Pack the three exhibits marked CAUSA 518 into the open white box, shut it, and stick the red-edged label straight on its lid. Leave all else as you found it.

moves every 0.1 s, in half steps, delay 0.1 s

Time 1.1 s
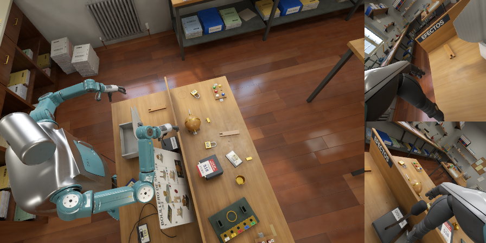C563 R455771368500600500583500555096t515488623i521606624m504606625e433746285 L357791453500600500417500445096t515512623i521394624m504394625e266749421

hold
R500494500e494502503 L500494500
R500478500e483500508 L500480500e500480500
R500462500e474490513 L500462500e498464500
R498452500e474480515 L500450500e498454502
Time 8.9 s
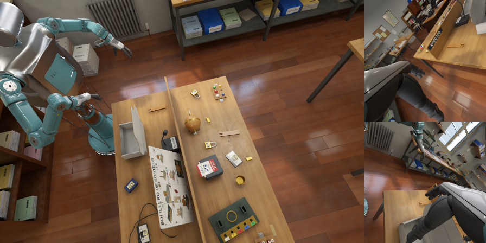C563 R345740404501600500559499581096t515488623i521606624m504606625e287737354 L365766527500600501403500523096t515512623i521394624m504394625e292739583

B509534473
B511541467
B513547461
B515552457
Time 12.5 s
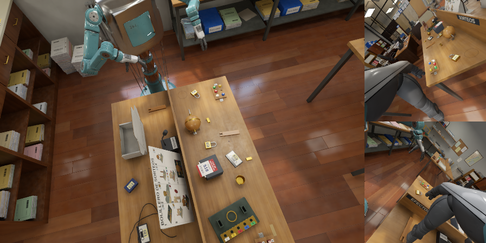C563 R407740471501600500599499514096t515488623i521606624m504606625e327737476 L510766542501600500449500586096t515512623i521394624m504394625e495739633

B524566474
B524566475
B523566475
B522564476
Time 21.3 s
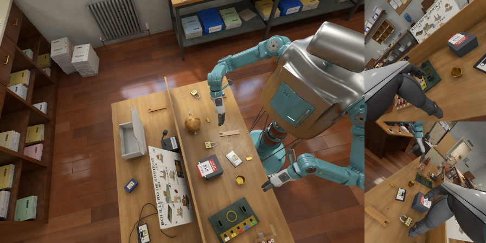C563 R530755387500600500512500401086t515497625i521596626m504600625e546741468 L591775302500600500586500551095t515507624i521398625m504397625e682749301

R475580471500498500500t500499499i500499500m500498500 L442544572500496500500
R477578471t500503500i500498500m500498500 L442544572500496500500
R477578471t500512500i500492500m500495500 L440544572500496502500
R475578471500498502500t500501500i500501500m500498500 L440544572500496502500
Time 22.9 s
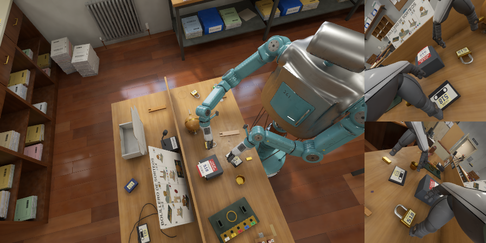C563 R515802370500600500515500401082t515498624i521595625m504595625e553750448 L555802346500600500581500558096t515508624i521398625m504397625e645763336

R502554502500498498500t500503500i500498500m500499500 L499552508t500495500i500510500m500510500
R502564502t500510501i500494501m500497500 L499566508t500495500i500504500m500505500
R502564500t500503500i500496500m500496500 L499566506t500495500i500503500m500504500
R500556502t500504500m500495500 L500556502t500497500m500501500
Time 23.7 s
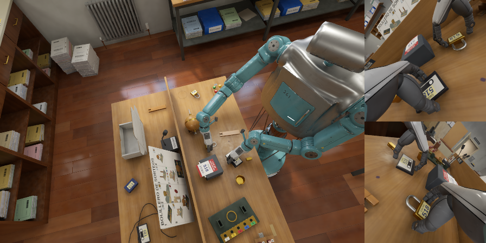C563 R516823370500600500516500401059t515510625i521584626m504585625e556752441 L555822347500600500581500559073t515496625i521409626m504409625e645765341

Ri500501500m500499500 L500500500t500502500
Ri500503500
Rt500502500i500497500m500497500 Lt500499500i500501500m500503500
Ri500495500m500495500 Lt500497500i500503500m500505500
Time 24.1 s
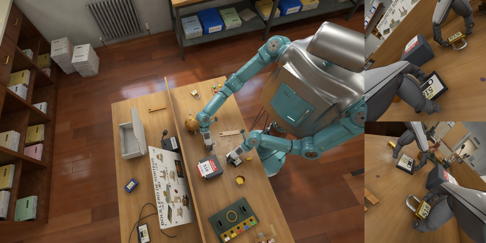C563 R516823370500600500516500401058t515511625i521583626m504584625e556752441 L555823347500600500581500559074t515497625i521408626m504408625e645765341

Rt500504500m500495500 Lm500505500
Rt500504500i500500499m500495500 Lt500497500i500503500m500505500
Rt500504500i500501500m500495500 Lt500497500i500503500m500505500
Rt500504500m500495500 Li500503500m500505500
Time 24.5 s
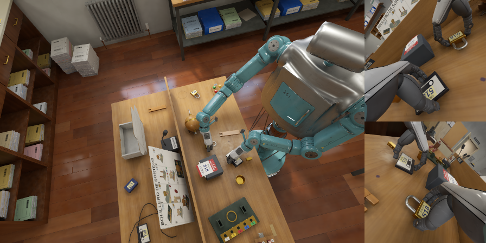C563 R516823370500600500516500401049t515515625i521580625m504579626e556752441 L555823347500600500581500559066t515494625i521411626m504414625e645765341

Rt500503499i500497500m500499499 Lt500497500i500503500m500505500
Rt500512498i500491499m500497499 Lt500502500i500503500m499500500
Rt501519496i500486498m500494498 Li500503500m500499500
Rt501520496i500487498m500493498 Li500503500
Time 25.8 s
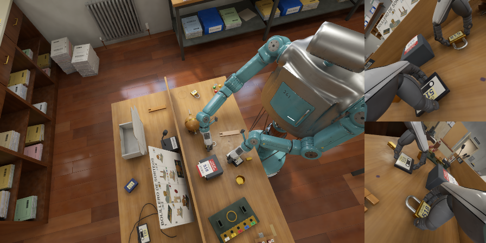C563 R516823370500600500516500401045t515517624i521577625m504577625e556752441 L555823347500600500581500559059t515492625i521419626m504418625e645765341

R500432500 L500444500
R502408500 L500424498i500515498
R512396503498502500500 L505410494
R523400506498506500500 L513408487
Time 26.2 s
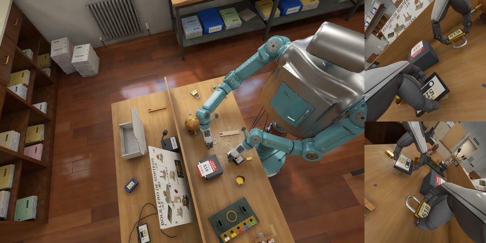C563 R516809370500600500516500401045t515517624i521577625m504577625e554751447 L555811347500600500581500559058t515493625i521419625m504419625e645764338

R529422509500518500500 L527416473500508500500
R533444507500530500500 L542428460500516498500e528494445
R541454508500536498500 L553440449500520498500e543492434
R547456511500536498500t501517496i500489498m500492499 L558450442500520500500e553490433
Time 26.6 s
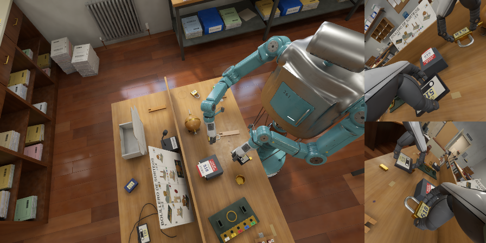C563 R521792372499600500503500400032t515525623i520571625m504573624e555752456 L561793342500600500584500554058t515493625i521419625m504419625e649763331

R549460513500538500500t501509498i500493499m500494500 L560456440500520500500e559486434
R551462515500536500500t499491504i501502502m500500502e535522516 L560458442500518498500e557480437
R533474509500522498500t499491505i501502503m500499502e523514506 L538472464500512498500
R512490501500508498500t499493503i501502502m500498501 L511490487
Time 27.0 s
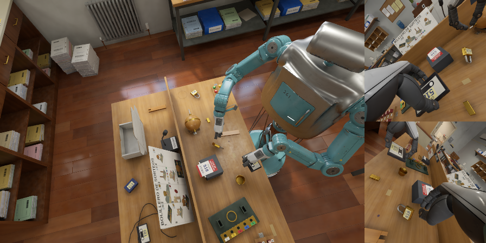C563 R532783374499600500476500403008t516540621i520561623m504566624e561756462 L574783329500600500591500541058t515493625i521419625m504419625e661760317

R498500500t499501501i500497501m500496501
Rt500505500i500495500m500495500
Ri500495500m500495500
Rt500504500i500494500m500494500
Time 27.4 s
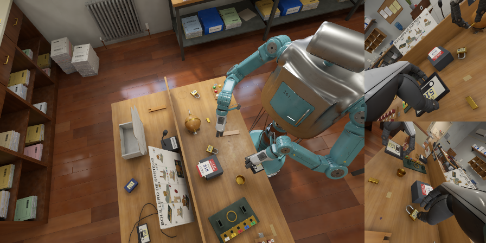C563 R533782375500600500472500404013t515534624i521561626m504563626e562757462 L575782328500600500592500540058t515493625i521419625m504419625e662760315

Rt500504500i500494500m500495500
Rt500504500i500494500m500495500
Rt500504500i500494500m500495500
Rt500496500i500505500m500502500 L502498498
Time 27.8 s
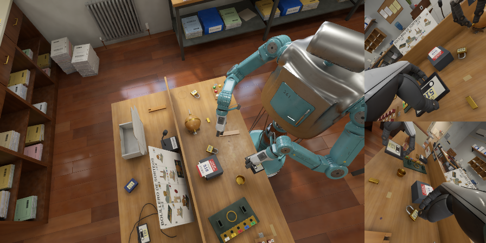C563 R533782375500600500472500404002t515539624i521554626m504557625e562757462 L575782328500600500592500540058t515493625i521419625m504419625e662760315

R496506498500502500500t500489500i500512500m500510500 L504496496500502500500
R493514493500504498500t500484500i500517500m500516500 L509494493
R487520491498506496500t500481500i500517500m500517500 L513492487500504500500
R483526486496506496500t500481500i500519499m500518500 L518488484500506500500
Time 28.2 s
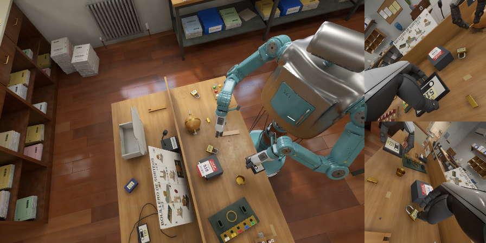C563 R532783374501600500471500404017t515531624i521563626m504564625e562757461 L576781327500600500592500539058t515493625i521419625m504419625e663759314

R478534484496508496500t500481500i500519499m500517500 L520484480500508500500
R474542481499510494500t500484500i500516500m500515500 L525480476500508500500
R470546479499512492500 L529478473500508500500
R470546477497512494500i500504500 L531478471500510500500
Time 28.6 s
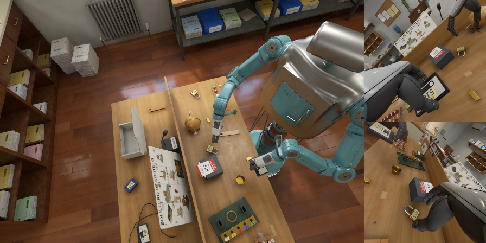C563 R528790371505600498465500406061t515509625i521585625m504585626e563758458 L580778323500600500594500534058t515493625i521419625m504419625e668757310

R472542479497510494500 L529480471500510500500
R474540481497510494500 L525482474500508500500
R478534484496508496500 L520484480500506500500
R481528488498508498500 L518488484500506500500
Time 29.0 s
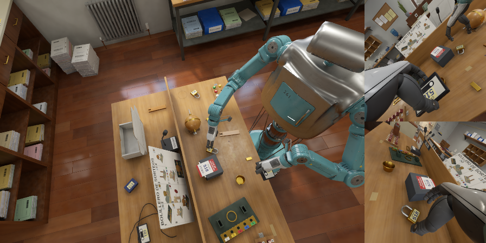C563 R522800366511599495458500409070t515504625i521589626m504589625e563758452 L586773317500600500596500528058t515493625i521419625m504419625e675753304

R487518491498506498500 L513492487
R493512493 L509494493500502500500
R496506498
Lt502479498i499515498
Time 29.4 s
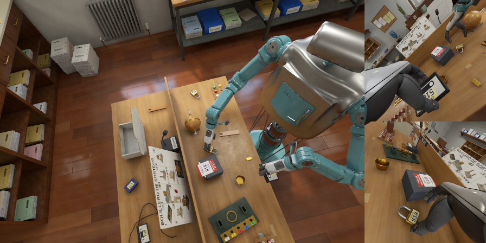C563 R519804364512599494454500411070t515504625i521589625m504589625e563758448 L589771314500600500597500525058t515493625i521419625m504419625e678750302

hold
hold
R500514498t500503500i500497500m500497500
R500530498500498498500t500504500i500495500m500495500
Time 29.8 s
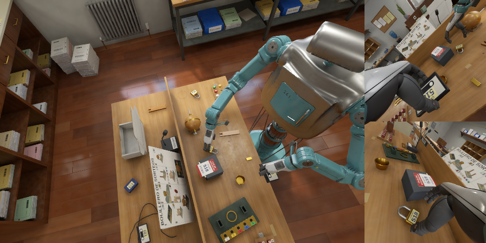C563 R519805364512599494454500411070t515504625i521589625m504589625e563758448 L590771314500600500597500524058t516493625i521419625m504419625e678750302

R500548496t500504500
R498558496500498500500t500501500i499500500m500500499
R500560498t500506500i500496500m500498500
R500552500t500501500i500499500m500499500
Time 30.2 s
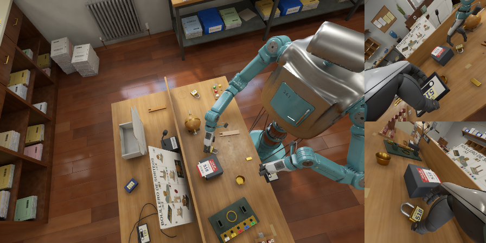C563 R519812363513599494455500411062t515507625i521585625m504585625e564758446 L589771314500600500597500525058t516493625i521419625m504419625e678750302

R500538502t500504500i500497500m500498500
R500526500t499500500i500501500
R500514500
Rt500499500
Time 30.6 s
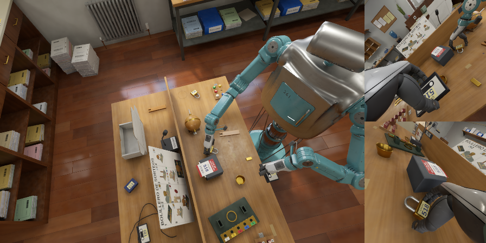C563 R519823363513599494456500410058t515511625i521583625m504584625e565758443 L589771314500600500597500524058t516493625i521419625m504419625e678750302

Rm500501501
hold
Rt500502500i500497500m500498501
R502504502t500505500i500495500m500495500
Rm500495500 Lt500479498
Rt500504500i500495500m500495500
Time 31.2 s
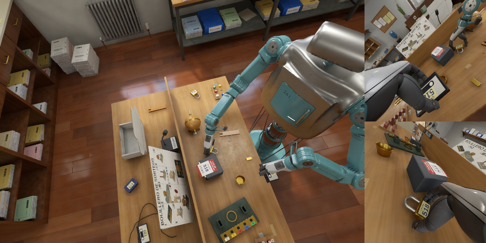C563 R519823363512599493456499410056t515511625i521582626m504583625e565758443 L590771314500600500597500525058t516493625i521419625m504419625e678750302

Rt500504500i500501500m500501500
Rt500504500
Rt500504500
Rt500504500
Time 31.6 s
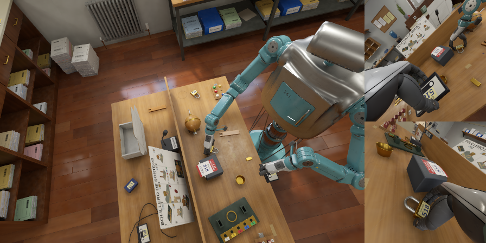C563 R519823363512599493456500410049t515517625i521581626m504581625e565759443 L590771314500600500597500524058t515493625i521419625m504419625e678750302

Rt500504499i500497499m500499500
Rt501513498i500490499m500495500
Rt501522495i499484498m500492499
Rt502525494i499483498m500491499
R500500502t502525493i499482497m500490498
R500484502t502525493m500490498
R500462502
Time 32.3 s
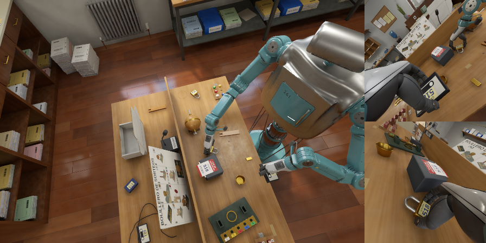C563 R519823363512599493456500410045t515520624i521579625m504580625e565759443 L589771314500600500597500525058t515493625i521419625m504419625e678750302

R500430500
R502408500500498500500
R510396505
R523396512500500500500
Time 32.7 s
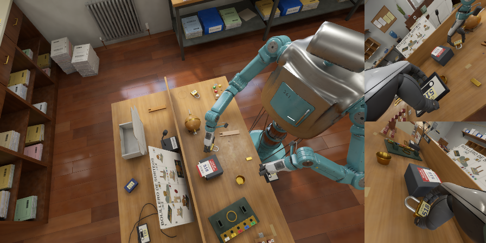C563 R519810363512599494456500410044t515520624i521579625m504580625e563758447 L589771314500600500597500524058t515493625i521419625m504419625e678750302

R540406522504506504500
R557414530505510509500
R569422535505512509500
R572428540505512509500
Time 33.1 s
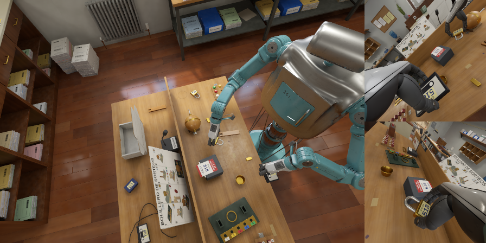C563 R527790368509600495453500412044t515520624i521579625m504580625e564759454 L589771314500600500597500524058t515493625i521419625m504419625e678750302

R572434540505510507500
R567440535505510507500
R552454525506508505500
R534468518504504504500
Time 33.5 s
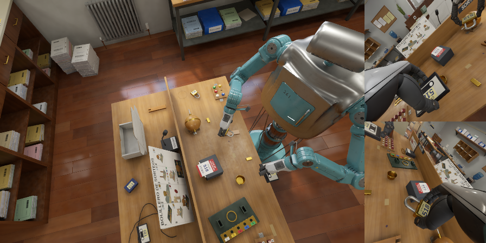C563 R541775376502600498446500416044t515520624i521579625m504580625e568760460 L589771314500600500597500524058t515493625i521419625m504419625e678750302

R517484508
hold
hold
hold
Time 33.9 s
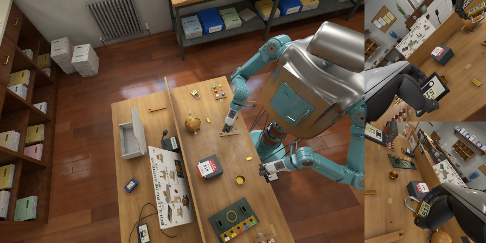C563 R546771378500600500444500417044t515520624i521579625m504580625e569761460 L589771314500600500597500524058t515493625i521419625m504419625e678750302

R500498500 B499499501
B496495503
B492489506
B488483509
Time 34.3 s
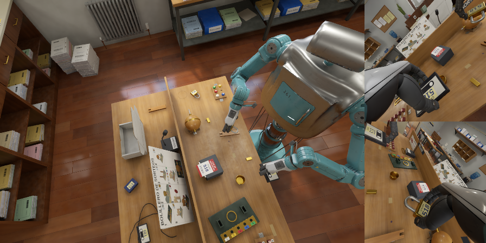C563 R546771379500600500445500417044t515520624i521579625m504580625e568761460 L590772315500600500597500525058t515493625i521419625m504419625e679750303

Lt499479498i500515498 B484478512
B480473515
B476468517
B473463520
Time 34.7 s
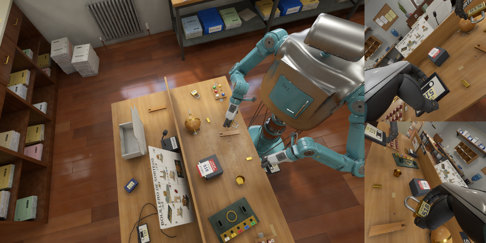C563 R548771388500600500448500414044t515520624i521579625m504580625e567761469 L594771326500600500596500529058t514493625i521419625m504419625e683750316

L500498502 B470458522
B467455524
Lt502479498 B465452526
B464449528
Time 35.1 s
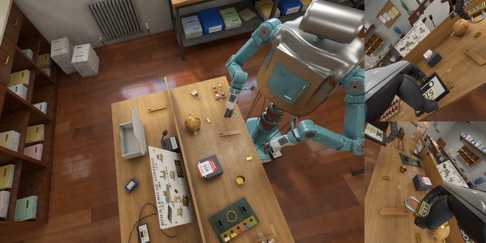C563 R550771405500600500454500411044t515520624i521579625m504580625e563761486 L600771347500600500593500536058t514493625i521420625m504419625e689750341

B462446529
B461445530
B460444531
B460443531
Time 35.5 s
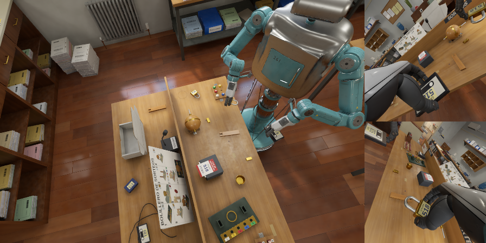C563 R550771426500600500463500407044t515520624i521579625m504580625e556761508 L606771373500600500590500544058t514493625i521420625m504419625e695750375

B459443531
B460443530
Lt503478498 B461445530
B462447529
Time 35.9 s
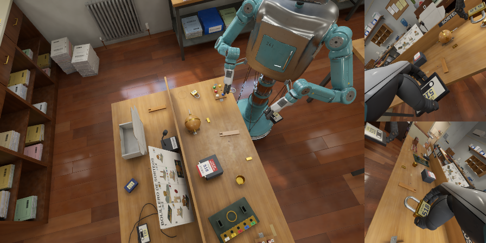C563 R549771449500600500472500404044t515520624i521579625m504580625e547761530 L609771401500600500585500553058t514493625i521420625m504419625e698750411

B463449528
B465451526
B467455524
B470459523
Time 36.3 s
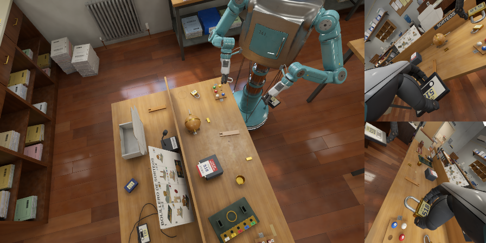C563 R546771468500600500480500402044t515520624i521579625m504580625e537761550 L610771425500600500580500560058t516493625i521420625m504419625e698750444

B473463521
B476467518
B480472515
B484477512
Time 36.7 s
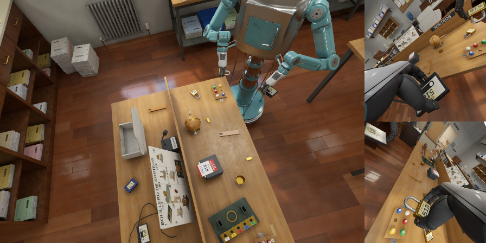C563 R542771482500600500486500401044t515520624i521579625m504580625e528761564 L610771443500600500576500564058t516493625i521420625m504419625e695750469

B487483509
B491489506
B496494503
B499497502
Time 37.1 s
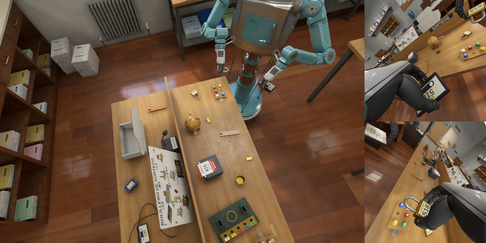C563 R541771488500600500489500401044t515520624i521579625m504580625e523761570 L609771451500600500575500566058t516493625i521420625m504419625e694750480

B499493504
B498485508
B496477513
B495469517
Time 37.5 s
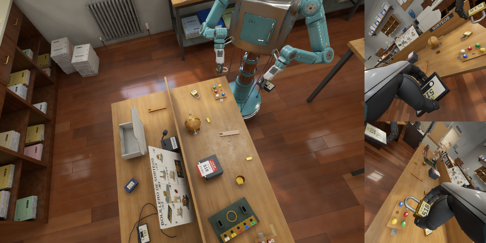C563 R539771489500600500491500400044t515520624i521579625m504580625e520761571 L608771453500600500574500568058t516493625i521420625m504419625e692750483

B495462520
B494456524
B493451527
B493445530
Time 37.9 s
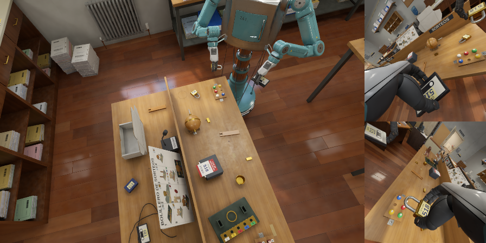C563 R529771494500600500497500400044t515520624i521579625m504580625e507761575 L600771463500600500569500573058t516493625i521420625m504419625e683750498

B493441532
B492437534
B492435536
B492433537
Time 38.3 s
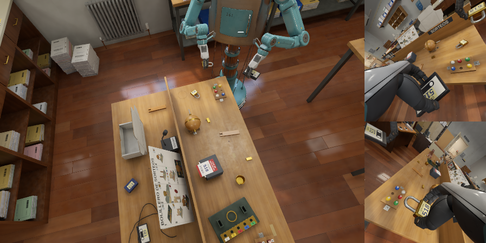C563 R513771501500600500507500400044t515520624i521579625m504580625e484761579 L587771478500600500561500579058t516493625i521420625m504419625e667750520

B492432537
B491431537
B492432537
B492434536
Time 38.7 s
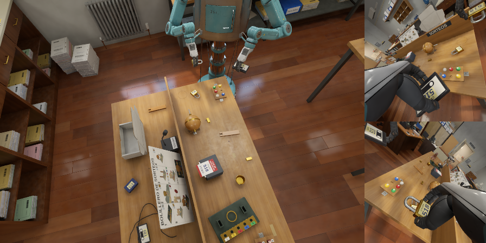C563 R495771507500600500519500402044t515520624i521579625m504580625e457761581 L571771492500600500551500586058t516493625i521420625m504419625e646750543

B492437534
B492441533
B493445531
B494450528
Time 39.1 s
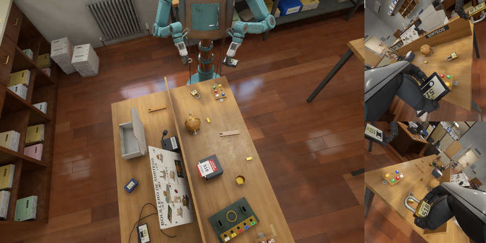C563 R477771511500600500529500404044t515520624i521579625m504580625e431761580 L555771504500600500542500591058t516493625i521420625m504419625e623750563

B494455524
B495461521
B496468517
B496476513
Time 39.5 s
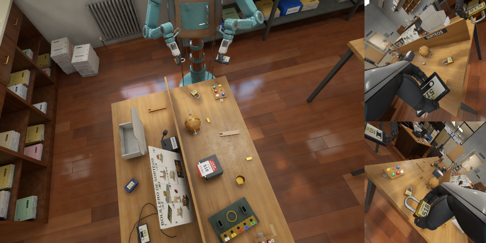C563 R465771512500600500536500407044t515520624i521579625m504580625e413761577 L543771511500600500535500594058t516493625i521420625m504419625e606750575

Lt500478498 B497484509
B499491505
B500496502
B500494503
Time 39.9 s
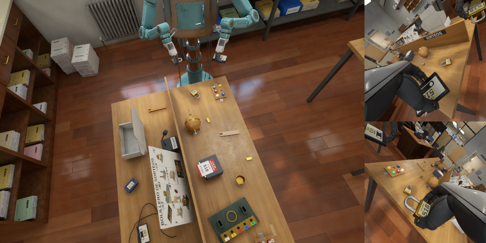C563 R461771512500600500538500408044t515520624i521579625m504580625e406761576 L539771513500600500533500594058t515493625i521420625m504419625e599750580

B500487506
B499479510
B499472514
B500465517
